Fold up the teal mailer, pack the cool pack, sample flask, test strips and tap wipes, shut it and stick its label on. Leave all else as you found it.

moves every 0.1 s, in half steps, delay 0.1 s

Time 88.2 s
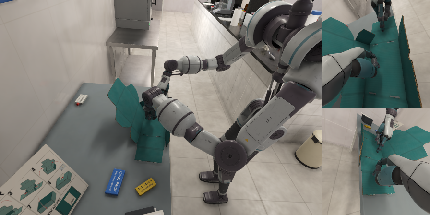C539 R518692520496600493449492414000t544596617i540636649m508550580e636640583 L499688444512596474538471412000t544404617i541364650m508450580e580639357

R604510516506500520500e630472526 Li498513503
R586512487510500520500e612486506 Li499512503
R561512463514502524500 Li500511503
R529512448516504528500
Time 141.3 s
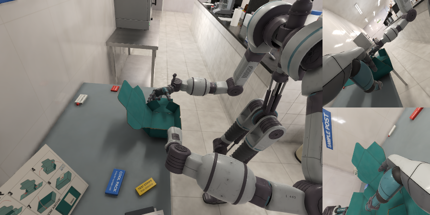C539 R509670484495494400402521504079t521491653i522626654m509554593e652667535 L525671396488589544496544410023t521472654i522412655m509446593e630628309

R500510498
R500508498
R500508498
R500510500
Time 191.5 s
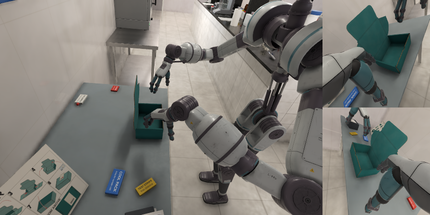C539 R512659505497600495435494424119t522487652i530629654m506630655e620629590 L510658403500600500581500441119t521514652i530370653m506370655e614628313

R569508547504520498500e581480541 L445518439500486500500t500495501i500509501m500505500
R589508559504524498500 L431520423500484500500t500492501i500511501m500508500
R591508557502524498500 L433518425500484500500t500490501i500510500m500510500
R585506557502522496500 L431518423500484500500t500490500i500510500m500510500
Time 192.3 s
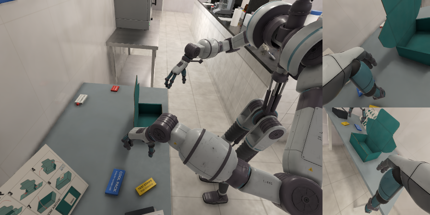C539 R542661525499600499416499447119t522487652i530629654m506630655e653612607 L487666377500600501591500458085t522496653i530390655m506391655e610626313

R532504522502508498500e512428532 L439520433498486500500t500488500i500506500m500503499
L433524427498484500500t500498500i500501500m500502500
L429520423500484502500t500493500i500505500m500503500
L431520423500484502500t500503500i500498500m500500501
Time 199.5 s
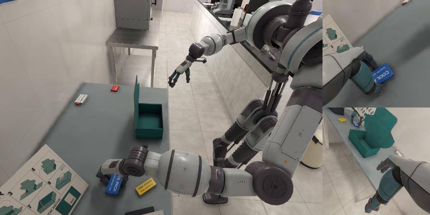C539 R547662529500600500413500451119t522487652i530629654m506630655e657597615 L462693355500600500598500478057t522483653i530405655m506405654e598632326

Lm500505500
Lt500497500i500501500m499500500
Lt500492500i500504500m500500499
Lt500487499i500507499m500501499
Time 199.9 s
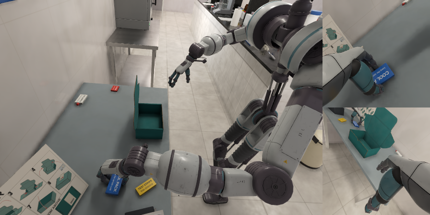C539 R547662529500600500413500451119t522487652i530629654m506630655e657597615 L462693356500600500598500478056t522483653i529405655m505408655e598632326

Lt500488499i500508499m501504499
Lt500488498i500509499m500506499
Li500509499
hold
Lt501488499
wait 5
L502484500
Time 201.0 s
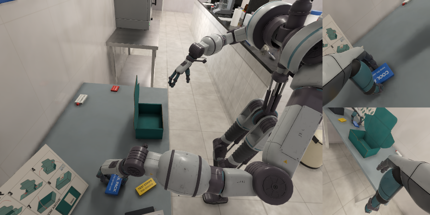C539 R547662529500600500413500451119t522487652i530629654m506630655e657597615 L461693355500600500598501478053t521481653i530406655m506408654e598632326

L502462500
L500446498
L500446500
L500452500
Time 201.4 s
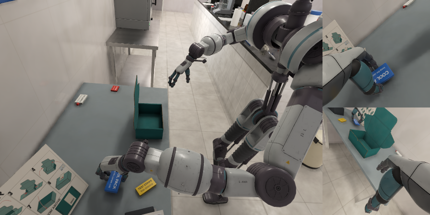C539 R547662529500600500413500451119t522487652i530629654m506630655e657597615 L462685355500600500598500478053t521481653i530406655m506408654e598630324

L498452500
L500470498
R500500500 L500488500
hold
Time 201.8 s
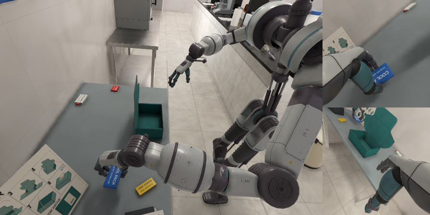C539 R547662529500600500413500451119t522487652i530629654m506630655e657597615 L462677355500600500598500478053t521481653i530406655m506408654e598628322

hold
hold
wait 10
L506498504
L536486523500504500500
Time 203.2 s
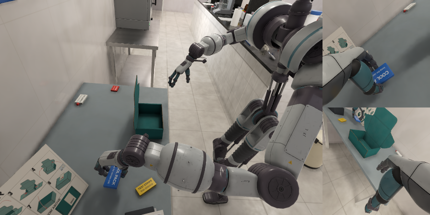C539 R547662529500600500413500451119t522487652i530629654m506630655e657597615 L462678355500600500598500478053t521481653i530406655m506408654e598628322

L571470545500508500500
L589460557500510500500
L593460561500510500500
L591462561500512498500
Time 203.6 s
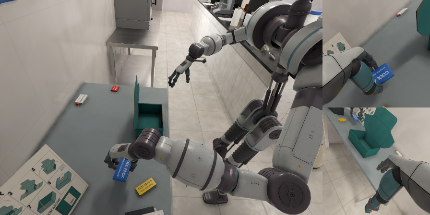C539 R547662529500600500413500451119t522487652i530629654m506630655e657597615 L473673363499600500597501474053t521481653i530407655m506408654e606628318

L591462561502512498500
L589460559502512498500
L591464561502512498500
L585466567500512498500
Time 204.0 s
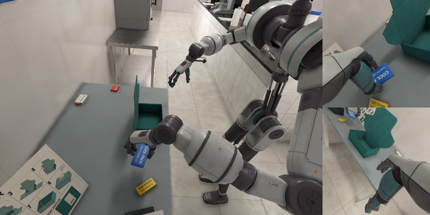C539 R547662529500600500413500451119t522487652i530629654m506630655e657597615 L492665376499600500594501466053t521481653i530407655m506408654e616627311

L577474577500514496500
L561484591500516496500
L548494601502520498500
L542498607502520498500
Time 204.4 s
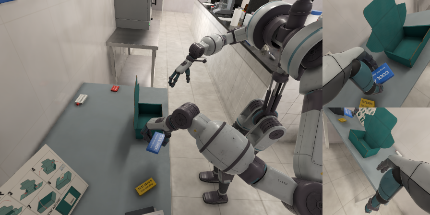C539 R547662529500600500413500451119t522487652i530629654m506630655e657597615 L508659391499600499590500457053t521481653i530407655m506408654e620627311

L540500607500520498500
L538500609500520498500
L530500608502520500500
L498504604502518500500
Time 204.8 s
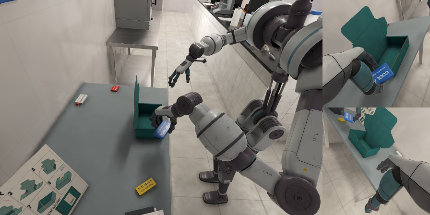C539 R547662529500600500413500451119t522487652i530629654m506630655e657597615 L516659414500600499583500445053t521481653i530407655m506408654e614634319

L466508601502518500500
L441510597500518498500
L433512593500518500500
L431514591500516500500
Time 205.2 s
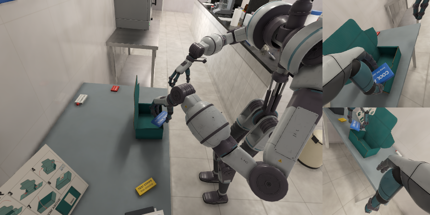C539 R547662529500600500413500451119t522487652i530629654m506630655e657597615 L511661434500600500575500434053t521481653i530407655m506408654e601640334

L437522583502514502500
L451552557502510502500
L468586528
L484604506
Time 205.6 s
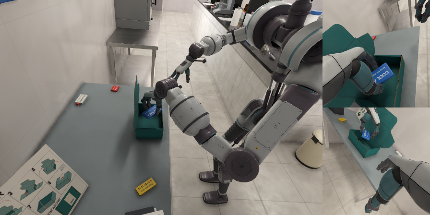C539 R547662529500600500413500451119t522487652i530629654m506630655e657597615 L498666451500600500568499427053t521481653i530407655m506408654e588641349

L492600500502500502500
L494578496
L498558496
L498540498
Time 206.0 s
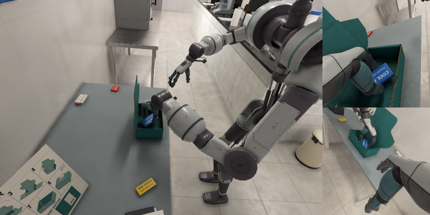C539 R547662529500600500413500451119t522487652i530629654m506630655e657597615 L495686452501600500568500426053t521481653i530407655m506408654e591645353

L500530498
L500516498
hold
hold
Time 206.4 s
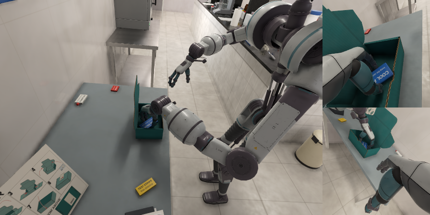C539 R547662529500600500413500451119t522487652i530629654m506630655e657597615 L495692452500600500568500426053t521481653i530407655m506408654e593647353

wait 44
Lt500492499i499505499m501503499
Lt500498500i500501500m500501500
Lt500501500i500499500m500499500
hold
Lt500501500i500499500m500499500
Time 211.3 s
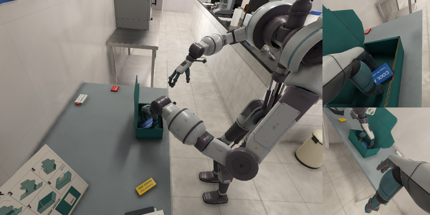C539 R547662529500600500413500451119t522487652i530629654m506630655e657597615 L495692452500600500568500427056t521483653i529405655m506407654e593647353

Li500499500m500499500
Lt500503500i500496500m500496500
Lt500507500i500491500m500491500
Li500488500m500490500
Lt500503500i500490500
Lt500499500i500495500
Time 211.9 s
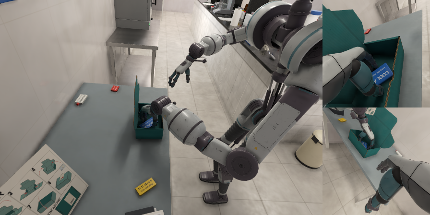C539 R547662529500600500413500451119t522487652i530629654m506630655e657597615 L495692452500600500568500427071t521489653i530397655m506399654e593647353

Li500502500
Li501500500
Lt500495500i500502500m500502500
Lt501491500i500504500m500503500
Lt501489499i500507500m500504499
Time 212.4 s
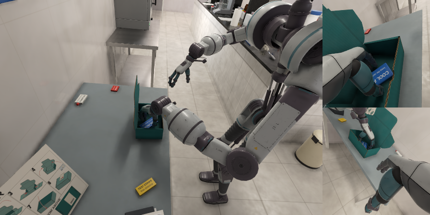C539 R547662529500600500413500451119t522487652i530629654m506630655e657597615 L495692452500600500568500427070t521486653i530394655m506397654e593647353

L502488500t500494500m500502500
L504448502t499508500i500499500m500497500
L506406500
L508388496t500507500
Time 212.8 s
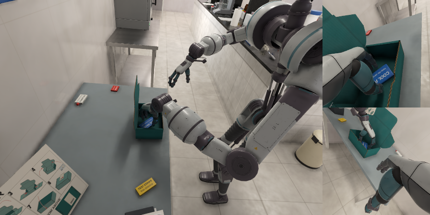C539 R547662529500600500413500451119t522487652i530629654m506630655e657597615 L495685452500600501568501427065t521484653i530398655m506397654e593646353

L518398482
L533426455500496498500
L549456427500492498500
L557480407500490498500
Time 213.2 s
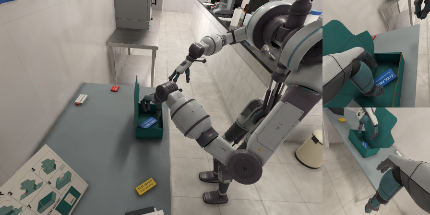C539 R547662529500600500413500451119t522487652i530629654m506630655e657597615 L500667446499600500569501428071t521488653i530397655m506396654e591642347

L561490403500490498500
L561496403498490498500
L561496405498490498500
L559496405500490498500
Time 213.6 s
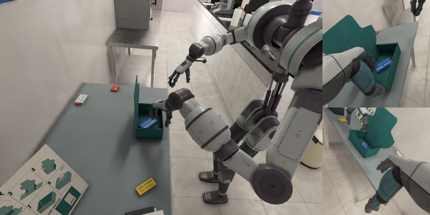C539 R547662528500600500413500451119t522487652i530629654m506630655e657597615 L513665427499600500574501433071t521488653i530397655m506396654e605638329

L559496405500488498500
L561496403500490498500
L561496403500490498500
L559496403498490498500
